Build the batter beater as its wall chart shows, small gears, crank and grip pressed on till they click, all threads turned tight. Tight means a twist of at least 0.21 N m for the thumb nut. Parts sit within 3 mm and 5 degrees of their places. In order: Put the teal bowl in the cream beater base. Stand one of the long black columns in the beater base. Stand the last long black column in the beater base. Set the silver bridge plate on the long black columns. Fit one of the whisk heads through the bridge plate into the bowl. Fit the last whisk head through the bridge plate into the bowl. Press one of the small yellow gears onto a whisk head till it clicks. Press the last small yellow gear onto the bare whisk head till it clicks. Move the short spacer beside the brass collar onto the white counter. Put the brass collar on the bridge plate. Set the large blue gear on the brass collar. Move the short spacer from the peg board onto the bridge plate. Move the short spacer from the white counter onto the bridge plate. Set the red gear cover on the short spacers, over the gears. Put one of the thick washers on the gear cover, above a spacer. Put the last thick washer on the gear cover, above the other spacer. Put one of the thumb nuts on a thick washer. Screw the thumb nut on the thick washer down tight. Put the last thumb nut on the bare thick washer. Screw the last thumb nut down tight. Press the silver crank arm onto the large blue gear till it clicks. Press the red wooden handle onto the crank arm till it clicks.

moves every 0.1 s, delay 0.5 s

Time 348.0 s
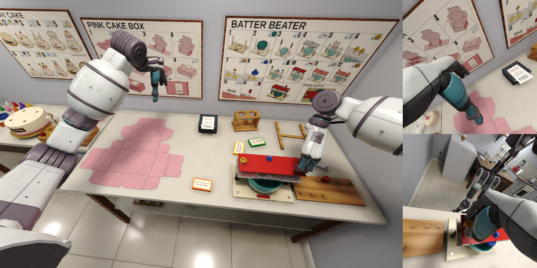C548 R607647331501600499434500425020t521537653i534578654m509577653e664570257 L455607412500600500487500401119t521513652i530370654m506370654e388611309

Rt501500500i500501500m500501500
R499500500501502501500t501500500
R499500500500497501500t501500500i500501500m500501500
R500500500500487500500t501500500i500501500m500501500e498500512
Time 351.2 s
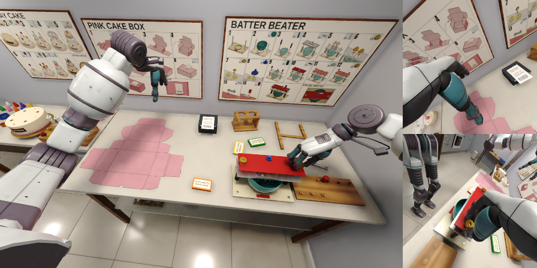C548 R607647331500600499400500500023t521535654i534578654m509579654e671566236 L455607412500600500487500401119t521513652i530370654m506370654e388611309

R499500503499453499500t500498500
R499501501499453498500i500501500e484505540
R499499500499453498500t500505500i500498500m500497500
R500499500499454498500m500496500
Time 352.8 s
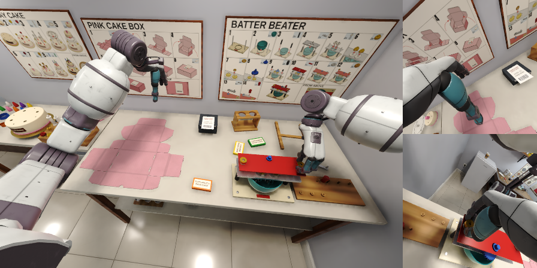C548 R607647331501600500471500404020t521538653i534579654m509577654e661571264 L455607412500600500487500401119t521513652i530370654m506370654e388611309

R500499499501548502500
R500499499501546502500t501514496i499494498m500495498e513486455
R500499500501530502500t500505499i500498499m500498499
R499500500501510501500t500499500i501500500m500501500
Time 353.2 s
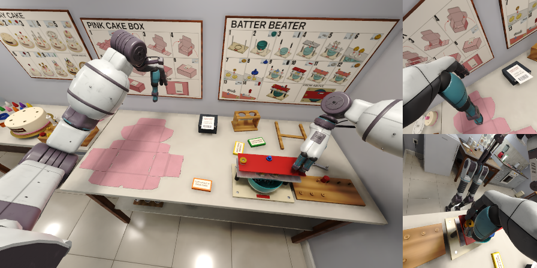C548 R607647331502600500417501444019t521538653i534578654m508576654e666569251 L454607412500600500487500401119t521513652i530370654m506370654e388611309

R499500500501499501500i500501500
R499500500501494500500t501499500
R500500500500481500500m500501500
R500500500500465500500t500498500i500503500m500503500
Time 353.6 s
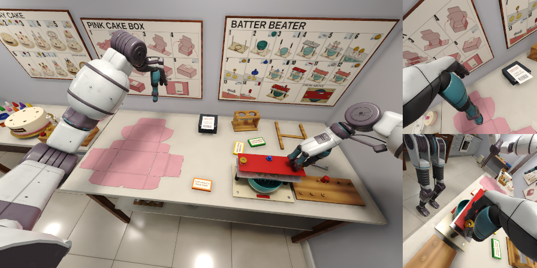C548 R607648332501600499400501500020t520538653i534578654m508577654e671565236 L455607412500600500487500401119t521513652i530370654m506370654e388611310

R499501501500456500500t500496500i500504500m500505500
R499501501499453499500i500503500e486508543
R499500501499453499500m500502500
R500499501499453498500t500503500i500499500m501500501
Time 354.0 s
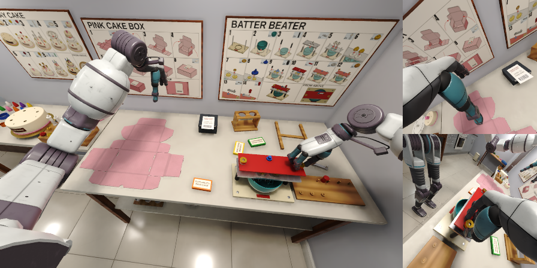C548 R607648332501600500401501488023t521535653i534579654m508578654e671566238 L455607412500600500487500401119t521513652i530370654m506370654e388611309

R500498501499453498500t500507500i500495500m501496500e484502535
R500499500499456498500
R500500500499471498500t500501500i500495500m500495500
R499501500499488498500t500503499i500499500m500499500
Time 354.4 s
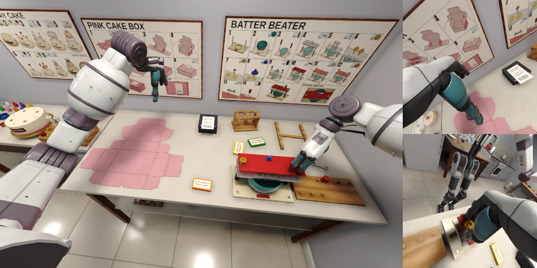C548 R607648331499600501428500430031t521531653i534583654m508582654e665570254 L455608411500600500487500401119t521513652i530370654m506370654e388611309

Rt501510497i499497499m500498499
Rt502517496i499494498m499495498
R500500500500502500500t502518495i499492497m499494497
R500500499500517500500t502516496i499492498
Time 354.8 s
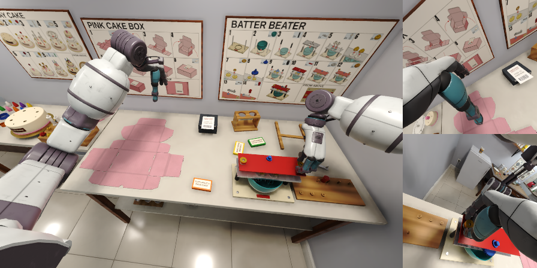C548 R607647331499600500478500402023t521535654i534579655m509578654e661571265 L455607412500600500487500401119t521513652i530370654m506370654e388611309

R500500499500536500500t502516496m500494498e510498480
R500500499500546501500t502517495i498491497
R501500499501548501500
R500500499501548501500e517493460
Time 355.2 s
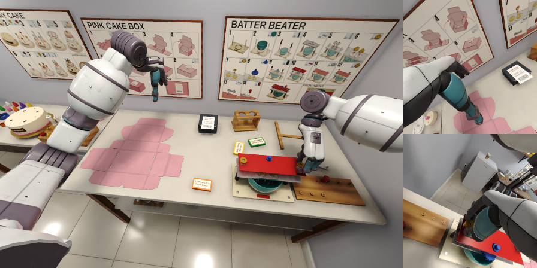C548 R607647331500600500480500402020t521538653i534579654m509577654e660571266 L455607412500600500487500401119t521513652i530370654m506370654e388611309

R500500499501549501500
R500499499501549502500
R500499499501546502500t502514496i499493498m500496498
R500499499501529502500t501505499i500498500m500498500
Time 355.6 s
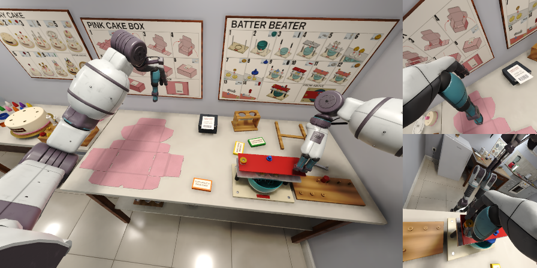C548 R607648332501600500429501430019t521538653i534578654m509577654e665571255 L455607412500600500487500401119t521513652i530370654m506370654e388611309

R499500499501510501500t501500500i500501500m500501500
R499500500501499501500t501499500
R499500500501494500500i500501500m500501500
R500500500500481500500t501500500i500501500m500501500e496502518
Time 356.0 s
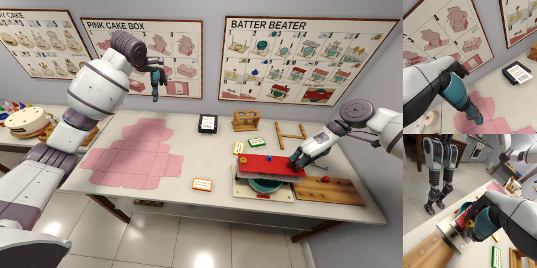C548 R607647331501600499400501492020t521537653i534578654m509576654e671567238 L455607412500600500487500401119t521513652i530370654m506370654e388611309

R500500500500465500500t500498500i500503500m500503500
R499500501500456500500t500497500i500503500m500503500
R499501501499453499500i500502500m500503500
R499501501499453499500t500499500m500502500e484506542
